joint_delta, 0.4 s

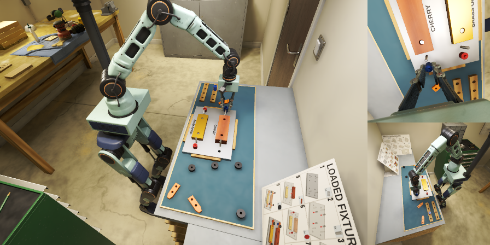R joints -28 39 -8 96 7 46 -73, 517 197 76, 0 0 -100, -100 0 0, 20. Torso joints 402. Base. Camera 549 -608 786, -23 66 -72, 96 25 -8

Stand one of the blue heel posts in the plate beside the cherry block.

R502508502501501490500490 B500500500
